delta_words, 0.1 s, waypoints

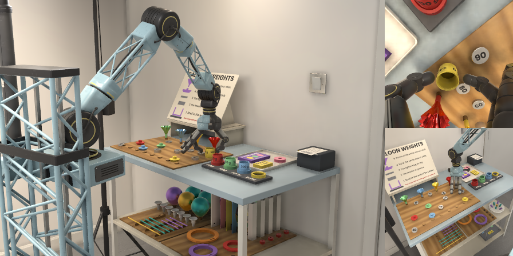R 73 548 2128, 0 100 0, -100 0 4, 55, tips 0 -40 163, 30 119 162, 0 38 165, -30 125 157. Camera 584, 0 20 98, 100 1 0

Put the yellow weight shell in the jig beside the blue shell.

R right 0 tipaway 0 close 3t500502497i500506494m500498497r500499501
